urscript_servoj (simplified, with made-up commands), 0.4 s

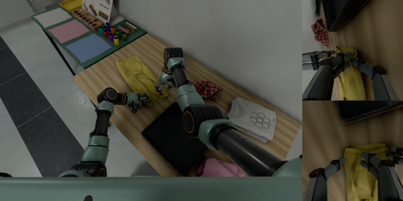R joints 43 -15 49 -6 -95 -111, 606 -76 847, -5 8 -100, -51 86 9, 37, tips 0 -28 146, 12 26 147, -12 26 147. L joints 10 -7 84 40 -74 -72, 541 24 828, 30 -71 -64, -25 59 -77, 0, tips 0 5 141, 12 -8 145, -12 -7 145. Torso joints 751. Base. Head 0 57. Camera 124 0 1499, 54 0 -84, 0 -100 0
right: servoj([0.7543, -0.2616, 0.8526, -0.1030, -1.6548, -1.9317])
right: rq_move(180)
right: set_thumb([0.000, -0.028, 0.146])
right: set_index([0.012, 0.026, 0.147])
right: set_middle([-0.012, 0.026, 0.147])
left: servoj([0.1661, -0.1255, 1.4593, 0.6949, -1.2960, -1.2588])
left: rq_move(255)
left: set_thumb([0.000, 0.005, 0.141])
left: set_index([0.012, -0.008, 0.145])
left: set_middle([-0.012, -0.007, 0.145])
set_torso([0.751])
set_base([0.000, 0.000, 0.0000])
set_head([-0.0014, 1.0018])

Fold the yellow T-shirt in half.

right: servoj([0.7388, -0.2609, 0.8444, -0.1246, -1.6261, -1.9332])
right: rq_move(181)
right: set_index([0.012, 0.027, 0.147])
left: set_thumb([0.000, -0.012, 0.131])
left: set_index([0.012, 0.009, 0.137])
left: set_middle([-0.012, 0.008, 0.137])
set_base([0.000, 0.000, 0.0001])
